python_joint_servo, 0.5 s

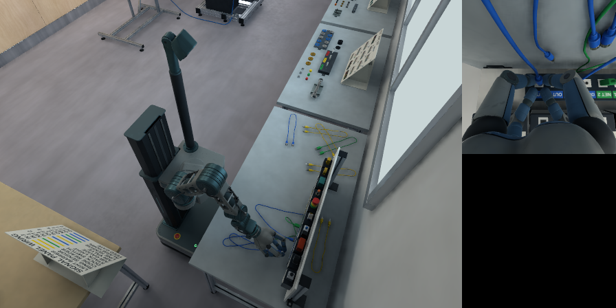R joints 75 -74 34 128 -1 -35 -46, 616 -158 75, 81 1 -59, 41 71 57, 17, tips 0 -20 157, 21 0 157, 0 16 156, -16 0 155. Torso joints 580. Base. Camera 589 -611 1385, -27 53 -81, 90 44 -1
arm.servo_j([1.301, -1.297, 0.588, 2.228, -0.011, -0.613, -0.799])
arm.gripper.move(0.017)
arm.move_thumb(0.000, -0.020, 0.157)
arm.move_index(0.021, 0.000, 0.157)
arm.move_middle(0.000, 0.016, 0.156)
arm.move_ring(-0.016, 0.000, 0.155)
torso.move(0.580)
base.move(0.000, 0.000, 0.000)

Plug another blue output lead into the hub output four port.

arm.servo_j([1.182, -1.422, 0.448, 2.374, 0.258, -0.602, -0.479])
arm.gripper.move(0.015)
arm.move_thumb(0.000, -0.018, 0.156)
arm.move_index(0.016, 0.000, 0.156)
